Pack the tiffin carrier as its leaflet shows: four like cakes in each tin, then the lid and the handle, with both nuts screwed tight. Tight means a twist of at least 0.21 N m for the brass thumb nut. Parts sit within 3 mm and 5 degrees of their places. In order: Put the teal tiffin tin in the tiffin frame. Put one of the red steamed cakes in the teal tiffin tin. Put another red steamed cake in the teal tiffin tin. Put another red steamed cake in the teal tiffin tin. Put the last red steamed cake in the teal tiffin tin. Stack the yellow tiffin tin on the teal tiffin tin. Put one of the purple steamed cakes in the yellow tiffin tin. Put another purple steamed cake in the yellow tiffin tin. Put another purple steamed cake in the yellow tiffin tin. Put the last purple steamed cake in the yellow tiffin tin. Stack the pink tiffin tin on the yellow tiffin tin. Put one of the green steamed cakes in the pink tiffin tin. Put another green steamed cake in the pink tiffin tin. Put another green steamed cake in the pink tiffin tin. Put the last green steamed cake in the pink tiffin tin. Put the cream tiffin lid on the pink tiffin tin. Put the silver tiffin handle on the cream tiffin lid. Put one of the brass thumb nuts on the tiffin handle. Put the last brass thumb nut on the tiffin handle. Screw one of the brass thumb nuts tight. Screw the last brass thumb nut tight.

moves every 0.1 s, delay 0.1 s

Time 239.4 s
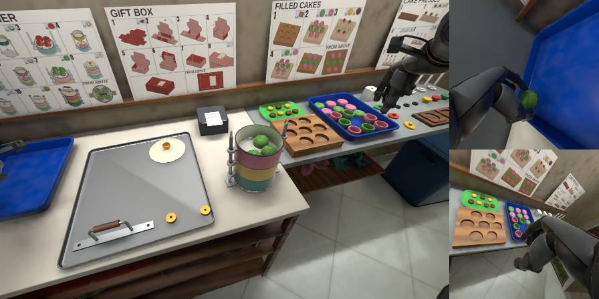C543 R602562361500600500538499592042t517518624i526576625m506576625r487540567e622526254 L342607318482595474590506458025t517482623i526426625m506456568r487459561e375535233 E493543

L549477516500511500500
L549478516500511500500
L549478516500512499500
L548478515499512499500
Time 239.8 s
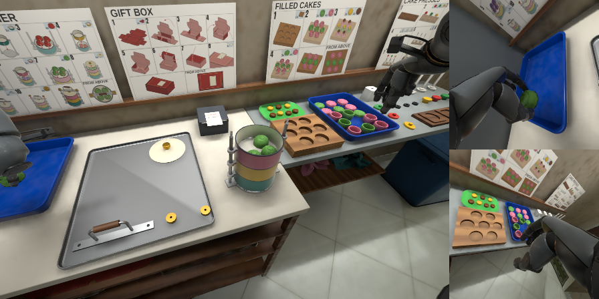C543 R602562361500600500538499592042t517518624i526576625m506576625r487540567e622526254 L363597326477595478582506443024t517482623i526426625m506456568r487459560e375534234 E493543

L548477515499512500500e503497517
L548477516500512500500e503497518
L549477516500512500500e504498521
L548479515500511499500
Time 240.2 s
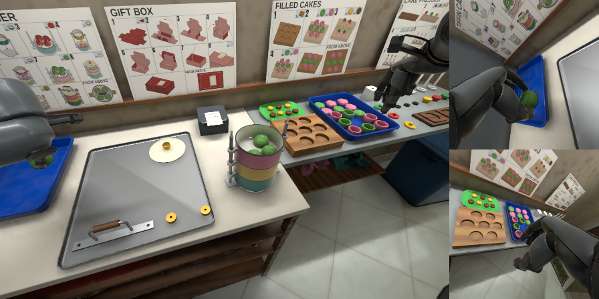C543 R602562361500600500538499592042t517518624i526576625m506576625r487540567e622526254 L384587333474595483570506428024t517481623i526426625m506456568r487459560e376533240 E493543

L548478515500511499500
L549479514500512500500
L550480514500512500500
L551482512500512500500
